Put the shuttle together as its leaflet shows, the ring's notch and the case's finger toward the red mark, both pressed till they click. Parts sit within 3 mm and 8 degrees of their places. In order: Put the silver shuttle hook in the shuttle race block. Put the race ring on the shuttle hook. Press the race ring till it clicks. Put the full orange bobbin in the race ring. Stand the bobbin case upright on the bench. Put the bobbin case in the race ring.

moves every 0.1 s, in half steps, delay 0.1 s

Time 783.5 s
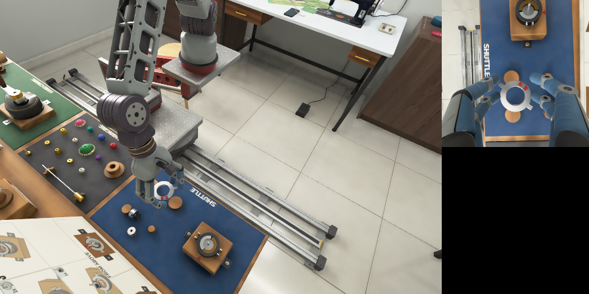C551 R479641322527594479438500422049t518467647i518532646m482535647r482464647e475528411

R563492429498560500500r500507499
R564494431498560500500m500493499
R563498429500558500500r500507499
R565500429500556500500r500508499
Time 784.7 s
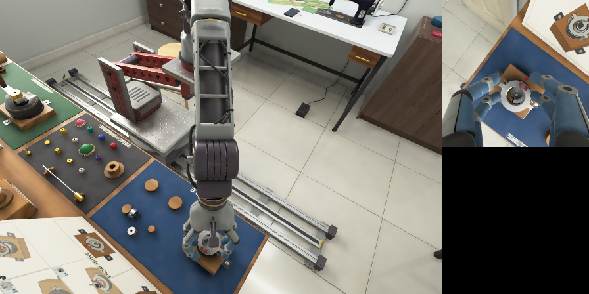C551 R507643289502594465400500494049t518467647i518532646m482535647r482466647e498547397

Rr500511498
Rm500488498
R500500500
hold
Rm500487498r500512498
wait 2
R500502500498500500500t500497500i500503501m500489498r500510499
R498502500492500499500i500503500r500510498
R498504500492500499500t500498500
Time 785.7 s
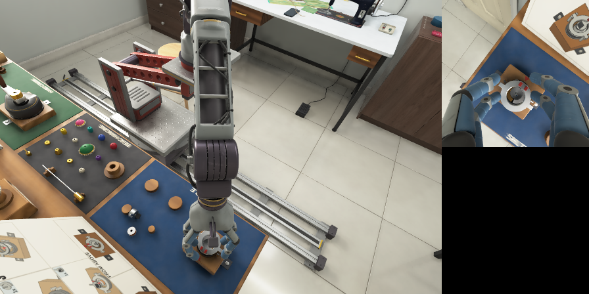C551 R507643289502594465400500494050t518467647i518533647m482535647r482466647e498547397

R498504500
R500508500r500509498
R500508502m500490497
R500508500
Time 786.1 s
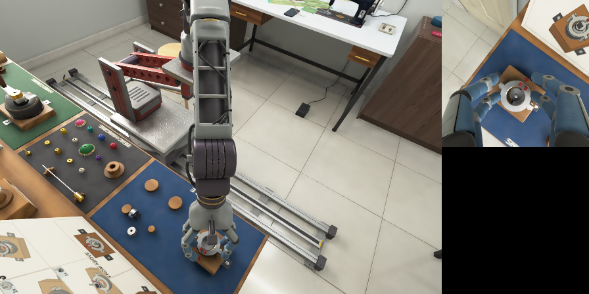C551 R507644289503592462400500494054t518465647i518535646m482535647r482465647e498545398

R500508500
Rm500491498
Rr500509499
Rm500491499
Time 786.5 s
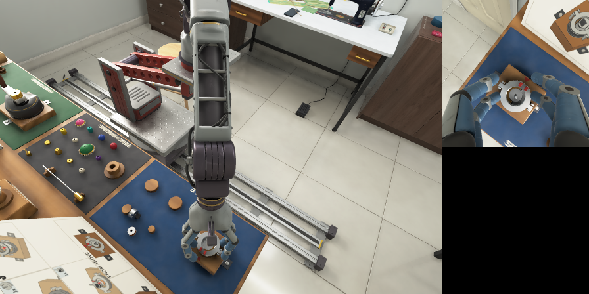C551 R507646289503592462400500494054t518465647i518535646m482535646r482465646e498546397

R500502500
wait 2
R500500500
hold
Rr500508499
Rt500497500i500503500m500495500r500505500
R500500500t500493500i500507500m500499500r500500499
R500498500m500500501r500499500
Rm500501500r500498500
Rm500502500r500497500
